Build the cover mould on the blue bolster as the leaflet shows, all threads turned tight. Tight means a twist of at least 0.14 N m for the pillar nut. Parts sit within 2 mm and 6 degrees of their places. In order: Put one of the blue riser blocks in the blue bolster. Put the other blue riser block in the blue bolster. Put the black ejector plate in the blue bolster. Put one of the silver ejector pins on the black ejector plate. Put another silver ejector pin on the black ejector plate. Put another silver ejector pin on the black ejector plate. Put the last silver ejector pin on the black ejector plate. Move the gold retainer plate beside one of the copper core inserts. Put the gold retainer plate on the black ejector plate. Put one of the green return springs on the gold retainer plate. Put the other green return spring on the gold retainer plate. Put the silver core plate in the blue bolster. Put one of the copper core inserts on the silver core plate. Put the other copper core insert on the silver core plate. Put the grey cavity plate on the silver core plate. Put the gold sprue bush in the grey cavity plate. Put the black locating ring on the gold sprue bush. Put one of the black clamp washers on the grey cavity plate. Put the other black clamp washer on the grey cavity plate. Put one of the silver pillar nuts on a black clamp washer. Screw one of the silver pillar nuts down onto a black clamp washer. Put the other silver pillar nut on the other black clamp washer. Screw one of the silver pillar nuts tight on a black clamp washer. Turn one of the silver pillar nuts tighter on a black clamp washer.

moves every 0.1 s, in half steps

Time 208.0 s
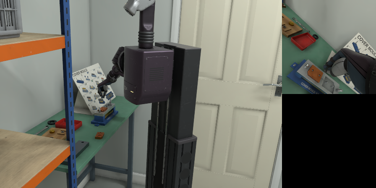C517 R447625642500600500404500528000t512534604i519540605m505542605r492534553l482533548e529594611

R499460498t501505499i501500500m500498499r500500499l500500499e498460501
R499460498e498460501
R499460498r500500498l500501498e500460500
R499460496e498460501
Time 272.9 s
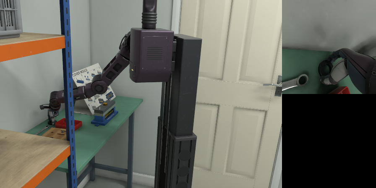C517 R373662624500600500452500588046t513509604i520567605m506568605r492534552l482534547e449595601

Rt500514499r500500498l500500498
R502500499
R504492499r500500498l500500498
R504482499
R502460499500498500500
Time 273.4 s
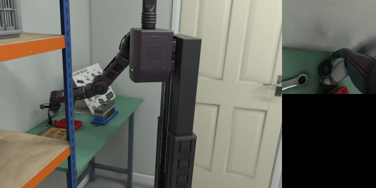C517 R373662624500600500452500588046t512509605i520566605m505567605r492534550l482534545e450596601

R504444501500496500500r500501498l500501498
R516446504500486500500e537514535
R527458507500476500500
R539472512500470500500
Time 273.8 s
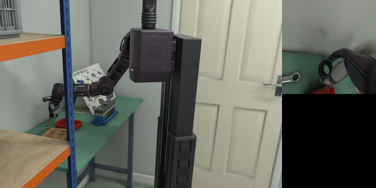C517 R376651625500600500444500583046t512508605i520566605m505567605r492535547l482535543e458599608

R548480516500466500500r500501500
R552484516500464500500
R557484519500464500500
R562482522500464500500
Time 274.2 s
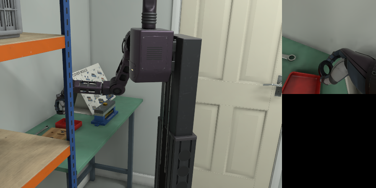C517 R385647629500600500426500567046t512509605i520566605m505567605r492535547l482535543e473602620

R567480523500464500500
R575478524500464500500
R583476529500466500500
R590474533500468500500e593444573
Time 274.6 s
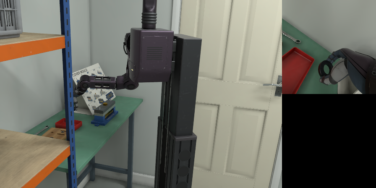C517 R401643634500600500411500545046t512509605i520566605m505567605r492535547l482535543e492596634

R597474533500470500500
R599472533499474498500
R599472534499480498500
R597474535500488500500
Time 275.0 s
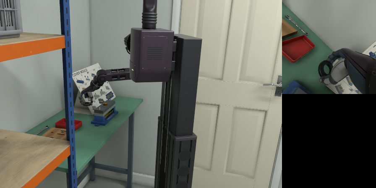C517 R425636643500600500403500523046t512509605i520566605m505567605r492535547l482535543e514581646

R597476535500494500500e594448501
R592484532499500498500e589480471
R583494529499506498500e579508449
R560508521502510499500e555524445
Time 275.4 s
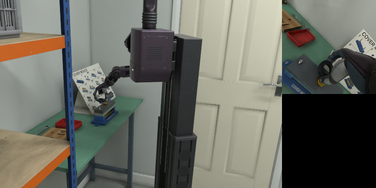C517 R443633649499600500402500521046t512509605i520566605m505567605r492535547l482535543e533576641

R536518511502512499500e528522461
R515514502499508498500e510512483
R502506499e501502498
hold
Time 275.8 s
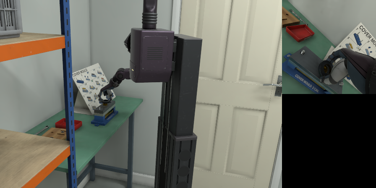C517 R450635652500600500404500527046t512509605i520566605m505567605r492535547l482535543e537579635

hold
hold
hold
R495498497
hold
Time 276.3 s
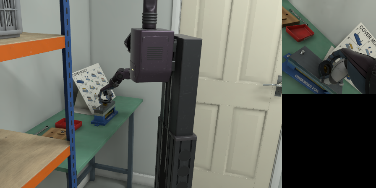C517 R450635652500600500404500527046t512509605i520566605m505567605r492535547l482535543e537579635

R497500497
R497500497
hold
hold
R496500495504500499500
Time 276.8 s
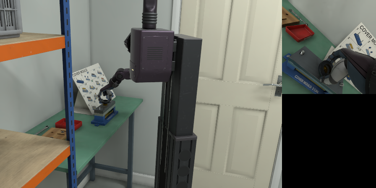C517 R449636652500600500404500527046t512509605i520566605m505567605r492535547l482535543e537579635

R493500491508500498500
R496502493
R499506496t502515498m499493498r499501499
R499510498
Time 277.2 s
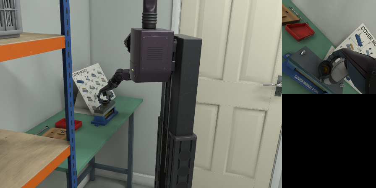C517 R449636651501600503404500527046t512509605i520566605m505567605r492535547l482535543e536581634

R499512496
R499512496
R498514499
hold
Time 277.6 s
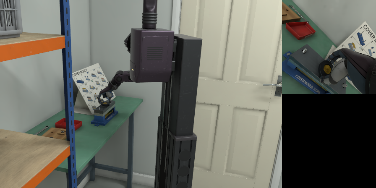C517 R449640651501600503404500527045t513509604i520566605m504567605r491536547l482535543e536582633

hold
Rt500515499i500494500
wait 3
Rt499511499i500495499m500495499
Rt500504500i500498500m500498500
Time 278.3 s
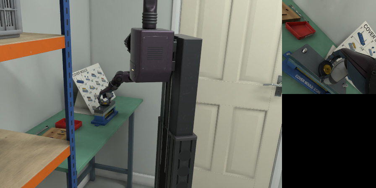C517 R449640651501600503404500527045t513508605i520566605m504567605r491536547l482535543e536582633

Rt500499500i500501500m500501500
Rt500497500i500504500m500503500
Rt500495500i500505500m500505500
Rt500491500i500512500m500510500r500499504l500500502
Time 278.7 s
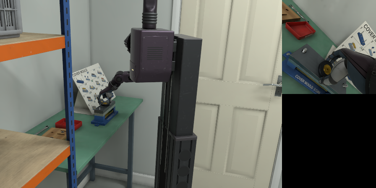C517 R449640651501600503404500527051t513506605i521568605m504569605r491536547l482535543e536582633

Rt500494500r500499503l500499502
Rt500498500i499506500m501505500r500498505l501498505
Rm501502500r500500503l500499502
Rr500501503l500500501
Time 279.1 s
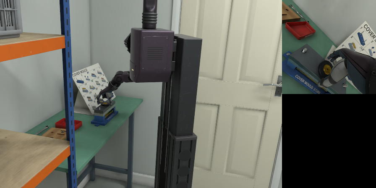C517 R449640651501600503404500527067t512499605i520579606m505578605r491534551l482533546e536582633

Rr500500502l500500501
Rr500500502
hold
R499498496r500500501l501500501
R499486496l501500501
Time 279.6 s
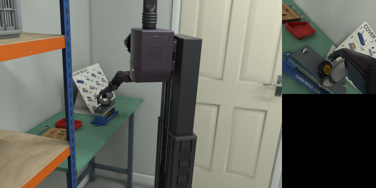C517 R449640651501600503404500527066t512500605i520579606m505578605r491535554l482533548e536582633

R499472498r500499501l500500501
R499466498l500500502
R499468498
R497480497
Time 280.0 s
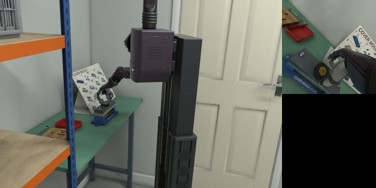C517 R449633651501600503404500527066t512500605i520579606m505578605r491534555l482533550e537580635

hold
R499498498
hold
B500500499
B500501492
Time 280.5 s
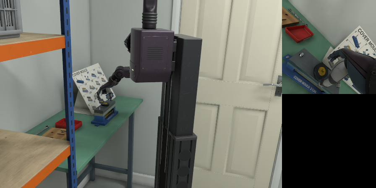C517 R449632651501600503404500528066t512500605i520579606m505578605r491534555l482533550e537579635

B501504480
B502508465
B503510452
B504512442
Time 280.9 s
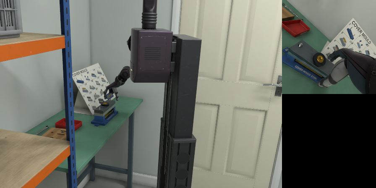C517 R461632655501600503408500539066t512500605i520579606m505578605r491534555l482533550e545579630

B504514434
B504515430
B505514428
B505514429
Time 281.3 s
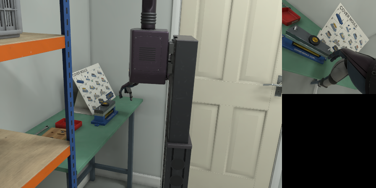C517 R485632659502600503418500558066t512500605i520579606m505578605r491534555l482533550e560579618

R496500499 B504513435
B503512443
B503510455
B502507466
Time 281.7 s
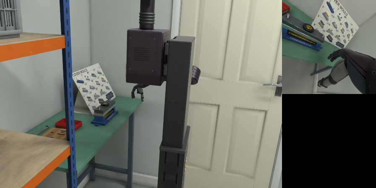C517 R502632659502600502429500570066t512500605i520579606m505578605r491534555l482533550e571579605

B501504481
hold
hold
hold
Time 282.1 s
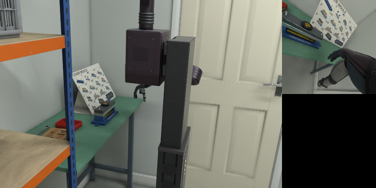C517 R504632659502600502430500571066t512500605i520579606m505578605r491534555l482533550e573579602

hold
hold
hold
Rt500498500i499502500m499492499
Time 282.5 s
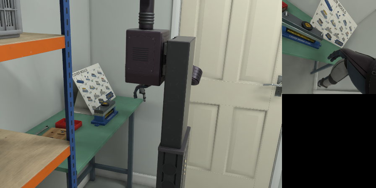C517 R504632659502600502430500571066t512500605i520579606m505578605r491534555l482533550e573579602

Rt500495500i496506500m499474489
Rt500492499i494508499m499461470
Rt500492498i494507498m500470465
Rm501486474
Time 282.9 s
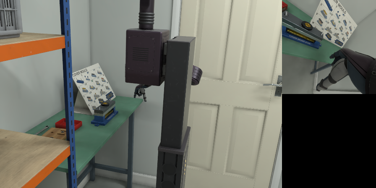C517 R504632659502600502430500571059t512491604i513588604m504538572r491534555l482533550e573579602

Ri499502499m500497489
Rm501499494
Rm500500496
hold
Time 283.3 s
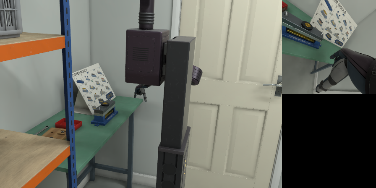C517 R504632659502600502430500571060t512489603i513587605m505537563r491534555l482533550e573579602

hold
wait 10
R476502482500492500500t500503501i499497501
R454506461500482500500t501509500i500491498
R435510446500474500500t501514495i500488493
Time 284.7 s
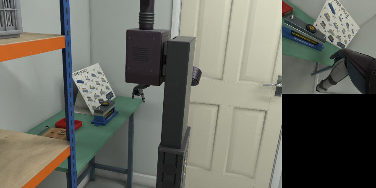C517 R499633655502600502426500567054t513493604i512583605m505537563r491534555l482533550e572580602

R424512436498468499500t500515488i500488487
R418512432498466499500t499512488i500490489
R418512432498466501500t500511492i501490494
R418512432498466501500t500501500i501500500m500500499
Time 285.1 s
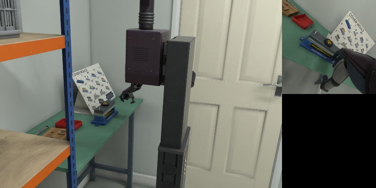C517 R485635643502600502413501549030t513509592i513568593m505537563r491534555l482533550e565586607

R420512431500466500500t501506498i501495498m500500498r500500499l501500499
R418512430500466500500t500501499i500498499m501500500r501500500l501500500
R418512430498466501500t500505498i500494498m500500499r500500499l500500499
R418512432498466501500t500502500i500499500m500500501r500500501l500500501
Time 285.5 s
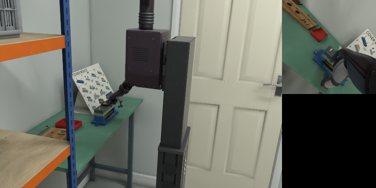C517 R465638626502600502403501522022t513515591i514563591m505537562r492534555l482533550e553593613

R418512432498466501500t500501500i500498500r499500500l500500501
R420512431498466499500i500501501r500500501
R418514430498466501500
R418512432498466501500i500501500
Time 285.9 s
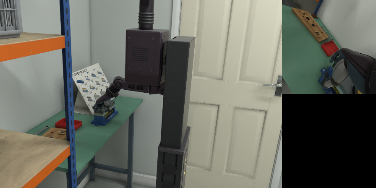C517 R447641611501600502400502496021t513516591i514562592m505537562r492534556l482533551e536600616

R418512430498466501500
R420512429498466501500e411524488
R420512431498466501500
R420512429498466501500
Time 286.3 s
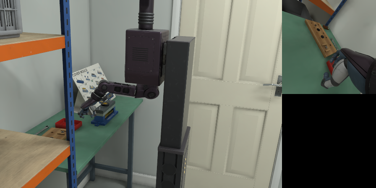C517 R429644596501600502404502471021t513516591i514562591m505537563r492534556l482533551e516605614

R418512430498466501500
R418512432498468501500
R420512431498468501500
R420512429498466501500
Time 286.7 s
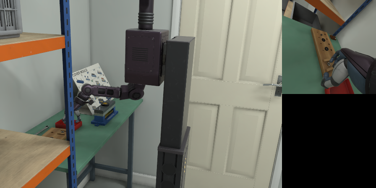C517 R411647581501600501415502447021t513516591i514562591m505537563r492534556l482533551e494605609

R422510430499466502500
R426510436499468502500
R434510442498472501500
R450508454500480500500
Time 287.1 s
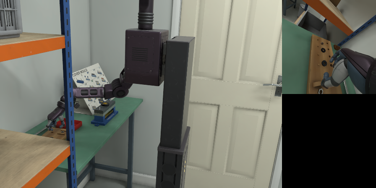C517 R395650568501600500430501428021t513516591i514562591m505537563r492534556l482533551e473599600

R466504468501486502500
R485502483501492502500
hold
R502498499
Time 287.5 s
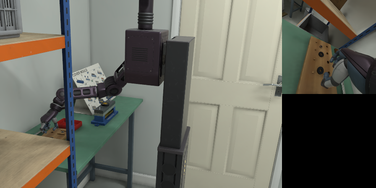C517 R390651563500600500435500424021t513516591i514562591m505537563r492534556l482533551e467596596

hold
hold
hold
R501500498
R503500497
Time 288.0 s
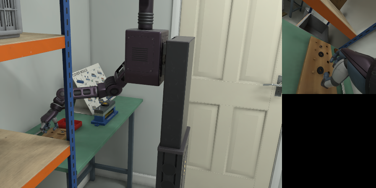C517 R390650563500600500435500424021t513516591i514562591m505537563r492534556l482533551e467596596

hold
R502500499
hold
hold
R504522499
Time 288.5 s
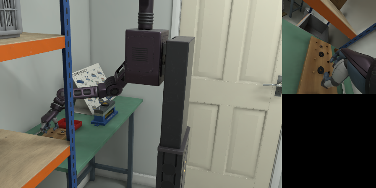C517 R391651564500600500435500424021t513516591i514562591m505537563r492534556l482533551e468596596

R504544499
R503548497
R501536498
R502520499
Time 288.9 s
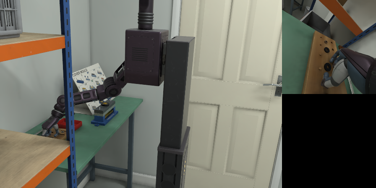C517 R391660564500600500435500424021t513516591i514562591m505537563r492534556l482533551e467596593

hold
hold
Rt501505500i500496501
hold
R501502498500500500500i501495500
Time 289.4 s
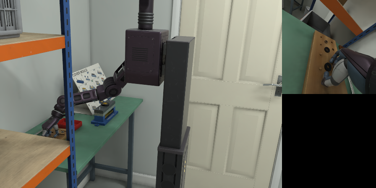C517 R391660564500600500435500424017t514519591i514560591m505537563r492534556l482533551e466596593

Rt500502500i500495500
Rt500502500i500495500
Rt500502500i500496501
Rt501503500i501496501
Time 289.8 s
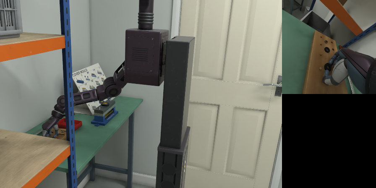C517 R391660563500600500435500424011t514522591i515555591m505537562r492534556l482533551e466596593

Rt501503500i501495501
Rt500501499i500498499m500500499r500500499l500500499
Rt500502498i500498498m500500497r500500497l500500498
hold
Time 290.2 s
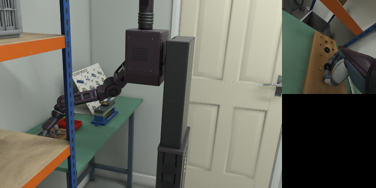C517 R391660563500600500435500424010t514522590i515553591m505537561r492534555l482533550e466596593

R500500500t500504499i500496499m500500497r500500497l501500498
R499498498m500500497l501500498
R499496498
R499496498m500500498r500500498l500500498
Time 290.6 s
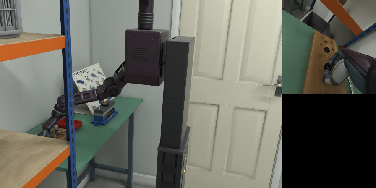C517 R391660564500600500435500424010t514523591i515553591m505537557r492534552l482533547e466596593

hold
R501498498
hold
hold
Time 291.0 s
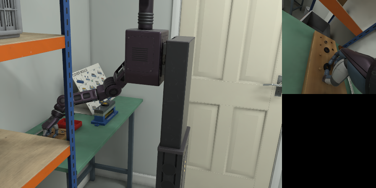C517 R391660564500600500435500424009t514523591i515553592m505537556r492534550l482533546e467596593

R501492498
R502482501
R510472512500504500500
R522466527500510500500
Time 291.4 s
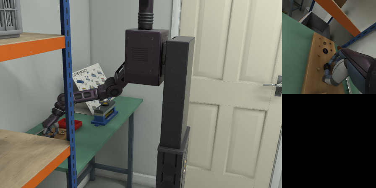C517 R392656565500600500434500425009t514523591i515553592m505537556r492534550l482533546e469597596

R538468547500518500500
R554474566500526500500
R562476578500530500500
R565476582500530500500e586516548
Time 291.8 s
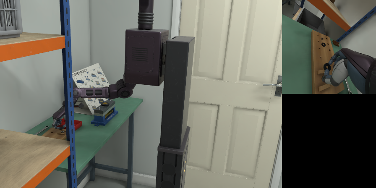C517 R401651576500600500424500435009t514523591i515553592m505537556r492534550l482533546e484602607

R565478582500532500500
R564478580500532500500
R564478580499530498500
R562478580499530498500
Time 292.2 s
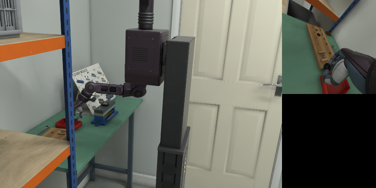C517 R417645596500600500409500457009t514523591i515553592m505537556r492534550l482533546e503603616

R562478580500530500500
R562478580502530499500
R562478580501532498500
R562478580499532498500e572478521
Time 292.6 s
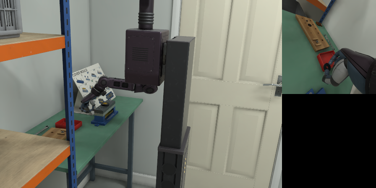C517 R430640615500600500402500480009t514523591i515553592m505537556r492534550l482533546e519599624

R559482575500528500500
R554486568502526499500
R539498551502520499500
R526508532500512500500
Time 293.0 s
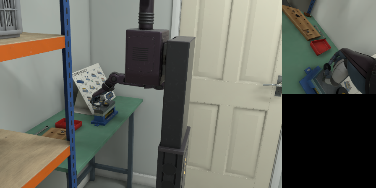C517 R442637629500600500400500499009t514523591i515553592m505537556r492534550l482533546e532594626

R511508516500506500500
R503504503
hold
hold
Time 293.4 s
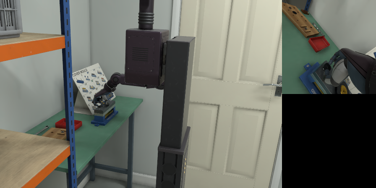C517 R444639631500600500400500502009t514523591i515553592m505537556r492534550l482533546e533594626

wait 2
R498500499
hold
R497500497
hold
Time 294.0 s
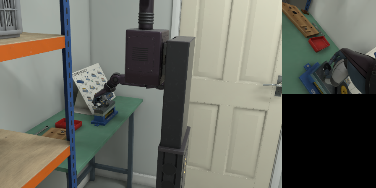C517 R443639631500600500400500502009t514523591i515553592m505537556r492534550l482533546e533594626

R499498498
hold
R500498500498500499500
R499496502496500499500
